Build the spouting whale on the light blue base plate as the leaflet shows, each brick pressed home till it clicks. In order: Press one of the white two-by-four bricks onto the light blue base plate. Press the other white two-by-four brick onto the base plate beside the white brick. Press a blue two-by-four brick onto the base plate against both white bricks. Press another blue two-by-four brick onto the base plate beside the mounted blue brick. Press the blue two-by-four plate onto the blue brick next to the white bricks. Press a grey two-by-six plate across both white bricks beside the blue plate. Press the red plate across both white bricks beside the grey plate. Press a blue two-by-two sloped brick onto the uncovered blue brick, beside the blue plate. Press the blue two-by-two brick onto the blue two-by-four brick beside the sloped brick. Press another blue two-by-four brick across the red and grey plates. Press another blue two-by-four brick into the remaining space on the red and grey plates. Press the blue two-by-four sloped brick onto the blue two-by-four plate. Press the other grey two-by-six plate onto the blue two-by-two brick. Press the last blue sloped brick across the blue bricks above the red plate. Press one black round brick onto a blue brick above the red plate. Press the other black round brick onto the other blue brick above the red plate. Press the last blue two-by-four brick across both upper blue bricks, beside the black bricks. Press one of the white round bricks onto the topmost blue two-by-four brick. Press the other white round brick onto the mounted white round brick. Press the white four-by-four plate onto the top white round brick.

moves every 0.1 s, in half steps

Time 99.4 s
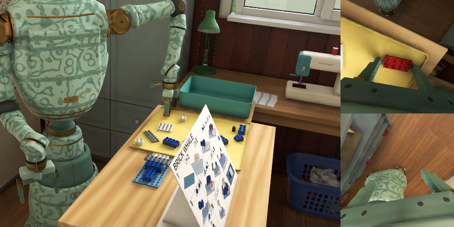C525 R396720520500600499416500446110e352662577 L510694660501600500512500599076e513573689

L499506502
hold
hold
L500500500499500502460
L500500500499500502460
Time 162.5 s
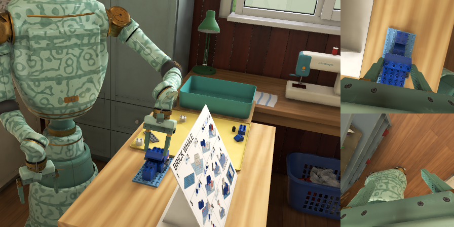C525 R396720520500600499416500446110e351662577 L499678538490595469405500531062e510629628

hold
hold
L499506502
L499514502
L499514502
L501508503
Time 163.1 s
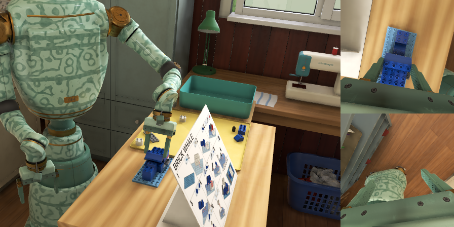C525 R397720520500600499416500446110e351662577 L499680538490595469405500531062e509630628

L501506503
L501504503
L499508502
L499512502
L499514502
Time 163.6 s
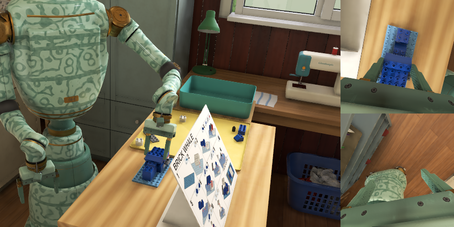C525 R397720520500600499416500446110e351662577 L499683539490595469405500531062e509631628

L500512500
L500510500
hold
hold
L500494500
L500480500
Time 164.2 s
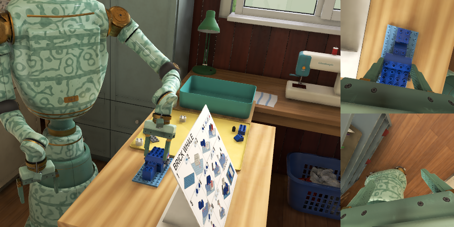C525 R396720520500600499416500446110e351662577 L499683539491595469405501531062e509631628

L499470497
L498472499
L498484499
hold
L500498500
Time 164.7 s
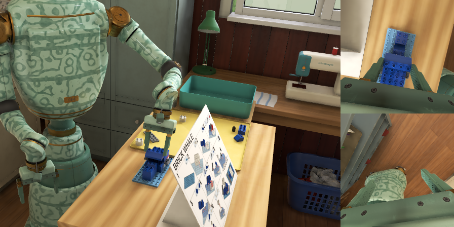C525 R397720520500600499416500446110e351662577 L499678538490595469405500531062e510629628

hold
hold
hold
L499508502
L501516503499500497500
L501514503
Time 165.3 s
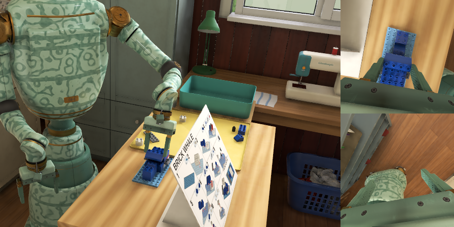C525 R397720520500600499416500446110e351662577 L499679539490595469405500531062e510630628

L501508503
L501506503
L501504503
L499508502
L499512502
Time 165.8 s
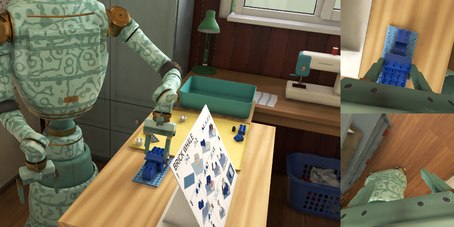C525 R397720520500600499416500446110e351662577 L499682539491595469405502531062e509631629

L500514500
L500512500
hold
L500510500
hold
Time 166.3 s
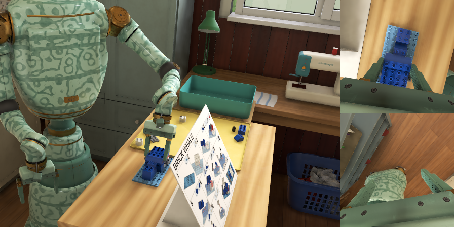C525 R396720520500600499416500445110e351662577 L499683539491595469405501531062e509631629

hold
L500504504
L498502508
L498502508
hold
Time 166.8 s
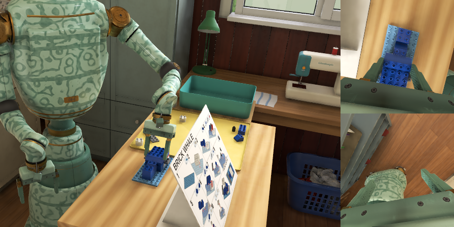C525 R396720520500600499416500446110e351662577 L499684540491595469405501531062e509631630

hold
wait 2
L500502504500502500500
L500502509500504500500
L500502509
hold
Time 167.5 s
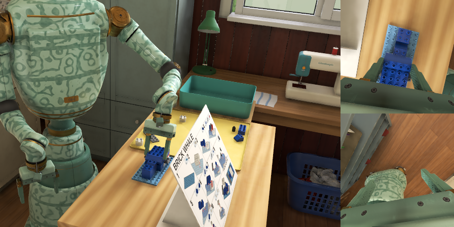C525 R396720520500600499416500446110e351662577 L499684541490595469405501532062e509631631

hold
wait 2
L501490503
L499478502
L498472499
L497476496
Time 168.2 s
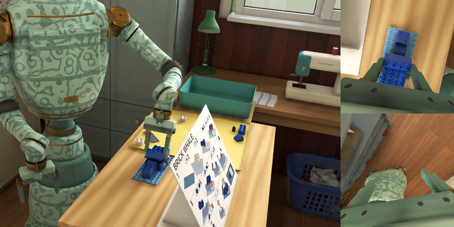C525 R397720520500600499416500446110e351662577 L499680541491595469405501532062e510630631

L499484497
hold
hold
hold
L499486502
L497472510
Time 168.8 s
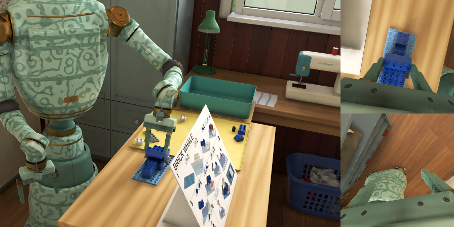C525 R397720520500600499416500446110e351662577 L499677541491595469405501532062e511629630

L495466533
L493468559
L500478589e522482580
L510492610
L529510613
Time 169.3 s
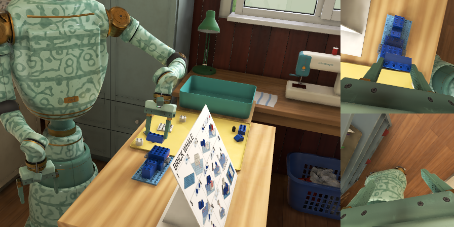C525 R397720520500600499416500446110e352662577 L499671559491594468405502532062e516623648

L548526606
L560542590
L562554573
L549560549
L535556529
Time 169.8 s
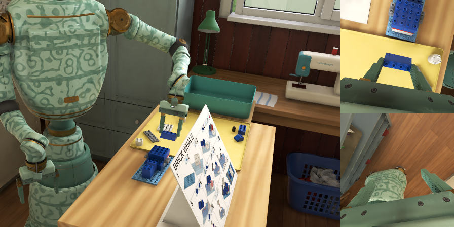C525 R397720520500600499416500446110e352662577 L513683581490594469405501533062e517615669

L518542513
L504526504
L500520500
L500518500
L500514500
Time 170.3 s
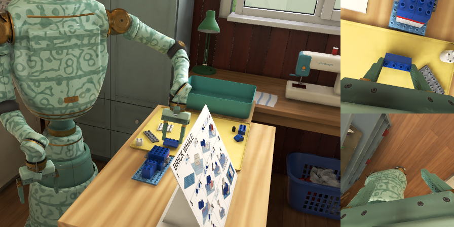C525 R397720520500600499416500446110e352662577 L515691583490595469405501533062e515618669

L499508502
hold
L500500500500500500516
hold
hold
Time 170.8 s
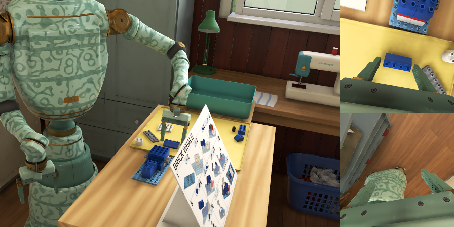C525 R397720520500600499416500446110e352662577 L515692583490595469405501532078e515618669

hold
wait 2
L498498499502500501500
L498496499508500497500
L498494499516500495500
L497490496527500491500
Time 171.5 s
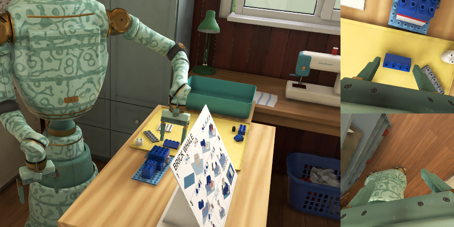C525 R397720520500600499416500446110e352662577 L515692582492596475405501533078e516619666

L498488495532500489500
L498486495532500489500
L497488496528500489500
L499492497517500493500
hold
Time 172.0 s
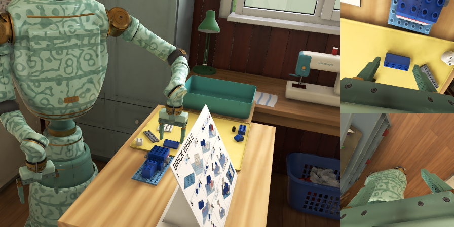C525 R397720520500600499416500446110e352662577 L515689581501600499405501533078e517622653

hold
hold
L499512502
L499524502
L499524502
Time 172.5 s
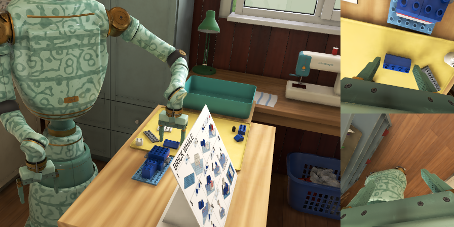C525 R397720520500600499416500446110e352662577 L515692581501600500405501533078e516623653

L499516502
L500510500
L500508500
hold
hold
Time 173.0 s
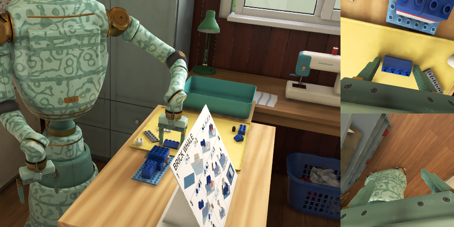C525 R397720520500600499416500446110e352662577 L515694581501600500405501532078e515625653

L498498499500500500460
L500498500502500501460
L500500500500500500460
L500500500500500500490
L499500502500500500490
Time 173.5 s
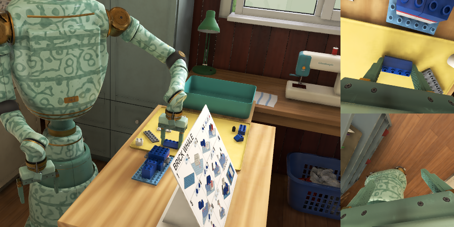C525 R397720520500600499416500446110e352662577 L515694581501600500405501532063e515625653

L499500502500500500490
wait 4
L500488500
L498472499
L496454498
L490440493
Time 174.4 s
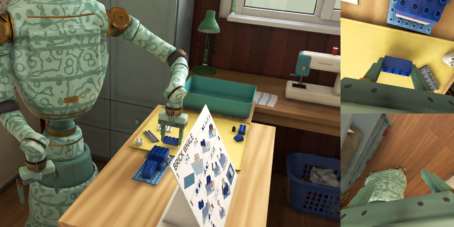C525 R397720520500600499416500446110e352662577 L514689581501600500405501532063e517622653

L470434476
L448436456
L438448436
L441464421500502500500
L453478412
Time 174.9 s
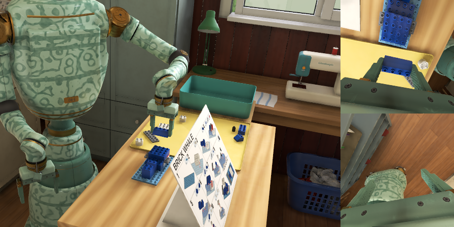C525 R396720520500600499416500446110e352662577 L502674568501600500406501533063e518621639

L465488404
L478502400e462518405
L492514404
L502526425
L508530448
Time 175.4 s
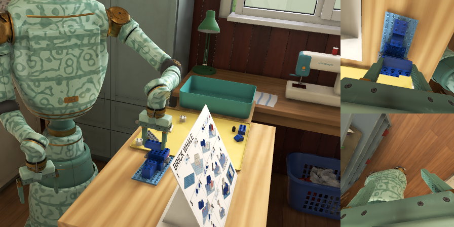C525 R396720520500600499416500445110e351662577 L497676543500600501406500533063e509624615

L506528474
L503520490
hold
hold
L502500501
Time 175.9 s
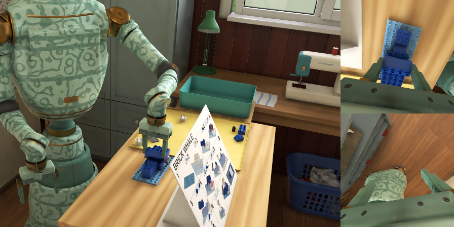C525 R397720520500600499416500446110e351662577 L498680539501600500406501533063e506626612

hold
L499502502
L501508503500502500500
L501514503
L501512503
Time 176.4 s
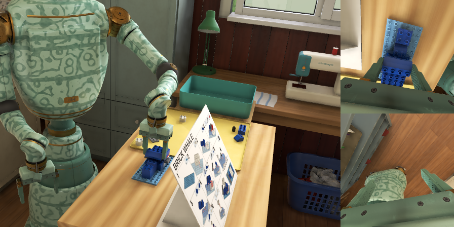C525 R396720520500600499416500446110e351662577 L498681540501600500406501534063e505627612

L501508503
L501506503
L501504503
L501508503
L501512503
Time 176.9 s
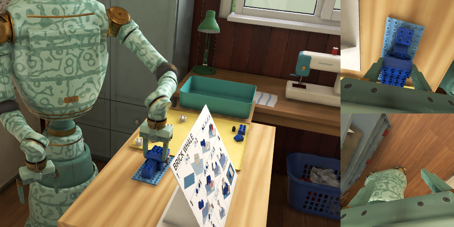C525 R397720520500600499416500446110e351662577 L499684540501600500406501534063e505628613

L499514502
L498512499
hold
L500502500
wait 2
L500510500
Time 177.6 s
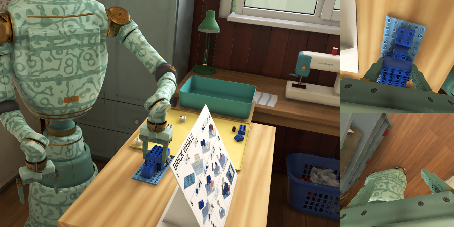C525 R396720520500600499416500446110e351662577 L499686540501600500406501534063e504629613

L500518500
L500524500
L502530501
L502530501
L501524503
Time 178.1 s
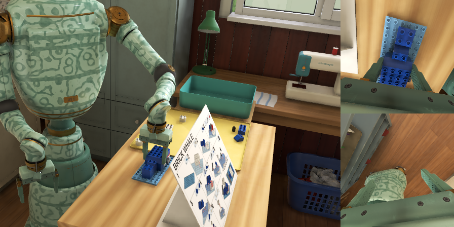C525 R396720520500600499416500445110e351662577 L499687540501600499406501534063e504629612

L501518503
L499508502
L499502502
L500498500
L500496500
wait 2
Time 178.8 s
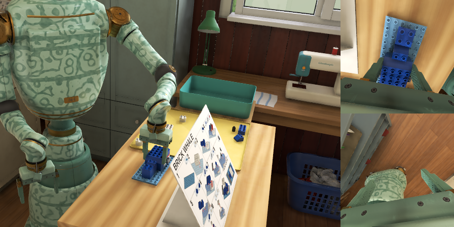C525 R397720520500600499416500446110e352662577 L499687540501600500406501534063e504629613

hold
L499500502
L499502502500500500510
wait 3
L500498500
L500488500
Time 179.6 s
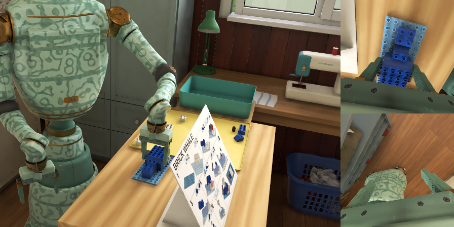C525 R397720520500600499416500446110e352662577 L499687540501600500406501534073e504629613

L498474504
L498460517
L496454534500498500500
L496462567500490500500
L491478598502480501472
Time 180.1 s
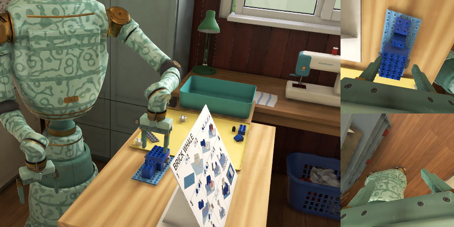C525 R396720520500600499416500446110e351662577 L498678548501600499405501531073e510626620

L490490614502466501500
L489498615502454501500
L489504615502444501500e522486605
L489508615502440501500
L491514612500444500500
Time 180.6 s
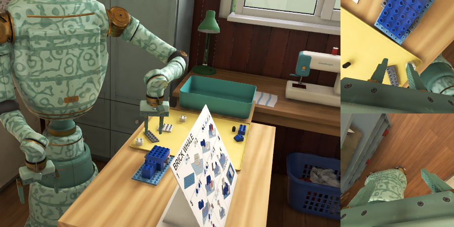C525 R397720520500600499416500446110e351662577 L495677578501600499401501488045e517621647

L492522606499450502500
L493528586501458503500
L494528562502468501500
L496524534500480500500
L497518514500490500500
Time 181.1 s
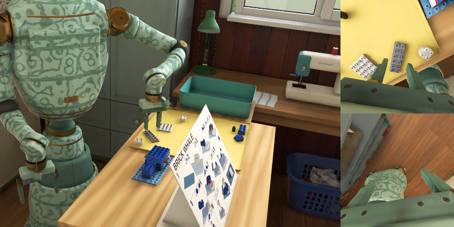C525 R396720520500600499416500446110e351662577 L494684598501600499411501455045e517616665

L500510504
hold
hold
hold
L497512501502500501500
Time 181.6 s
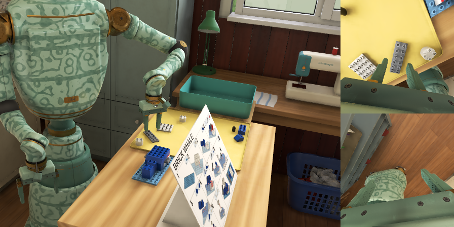C525 R397720520500600499416500446110e351662577 L494686598501600499411501454045e517616666

L496526500
L497536501
L497538501
L500528500
L500516500
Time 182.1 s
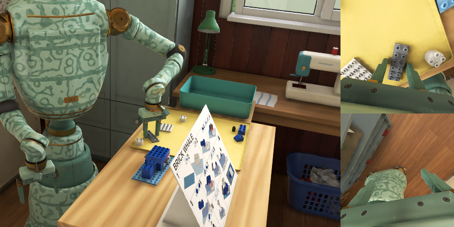C525 R397720520500600499416500446110e351662577 L493694598500600500411501454045e515620665

hold
hold
hold
L500500500500498500460
L500500500500498500460
L498498499500500500460
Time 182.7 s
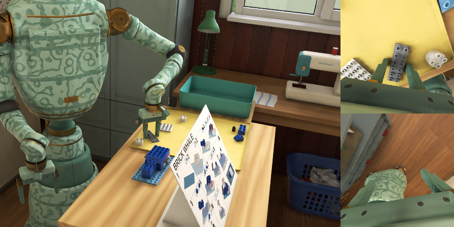C525 R397720520500600499416500446110e351662577 L493695598501600500412501453045e515621665

hold
L500500500
L500500500500500500469
hold
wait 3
L500486500
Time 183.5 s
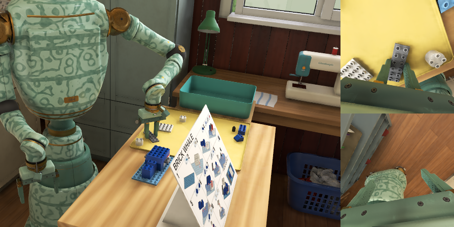C525 R397720520500600499416500446110e351662577 L493695598500600500411501453031e515621665

L500470500
L500452491
L499440475
L499440439502492501500
L498450405502484501500
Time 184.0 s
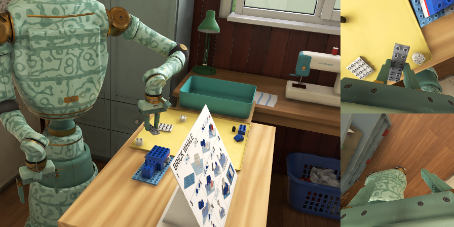C525 R396720520500600499416500446110e351662577 L493681589500600501413500450031e518618659

L498464387500476500500
L499474381498470499500
L499480381498462499500
L499486381498458499500
L497494380498456499500
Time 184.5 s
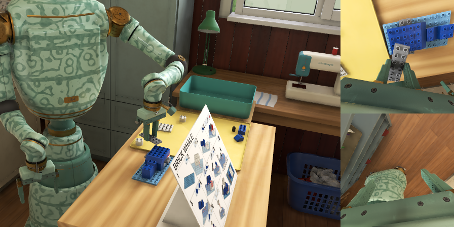C525 R397720520500600499416500446110e351662577 L493675557500600501434501425031e515623629

L497498380498458499500
L498504383498460499500e449504396
L499510390498464499500
L500518411498472499500
L500524433498478499500
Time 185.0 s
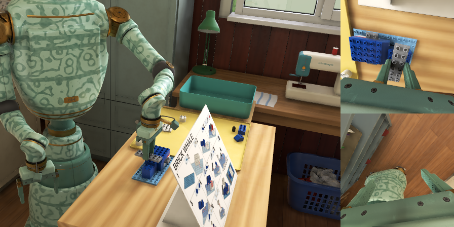C525 R396720520500600499416500446110e351662577 L493678529500600502461502408031e502622602

L501524462496486498500
L502520483496492498500
L502512496
hold
hold
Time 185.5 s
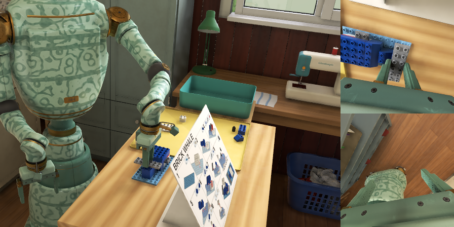C525 R397720520500600499416500446110e351662577 L493681525500600500466500406031e497623597

L501508503
L501516503501502498500
L500516500
L500510500
hold
hold
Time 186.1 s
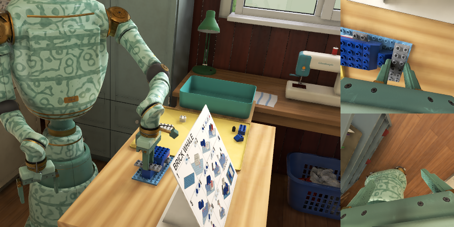C525 R396720520500600499416500446110e351662577 L493684525501600501466501406031e496624597

L499510502
L499518502
L499524502
L499526502
L499528502
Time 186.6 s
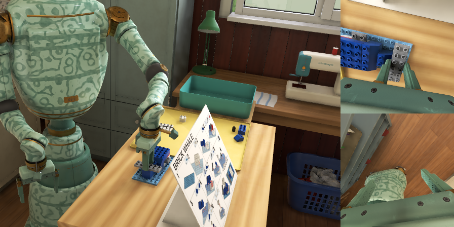C525 R396720520500600499416500445110e351662577 L493684525501600500466501406031e496624597

L499526502
L499518502
L499510502
L499506502
L499504502
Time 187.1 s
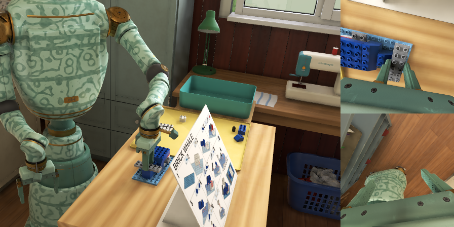C525 R396720520500600499416500446110e351662577 L493684525501600500466501406031e496624597

hold
hold
L499502502
L499502502502500501510
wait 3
L500496500
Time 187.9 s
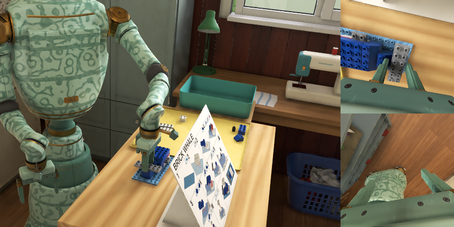C525 R397720520500600499416500446110e352662577 L493685525501600501466501406041e496624597

L500484500
L502472505
L508466529500496500500
L518466558500492500500
L530470587500486500500
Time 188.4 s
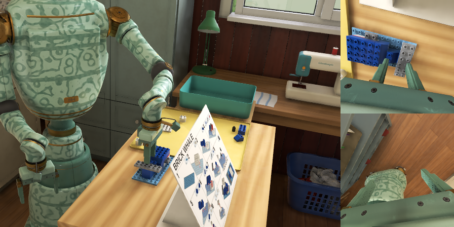C525 R396720520500600499416500446110e351662577 L495678531501600501468501405041e502623603

L539474606500482500504
L546480614501478503500
L552484615501476503500
L556488613502476501500
L561490611502476501500
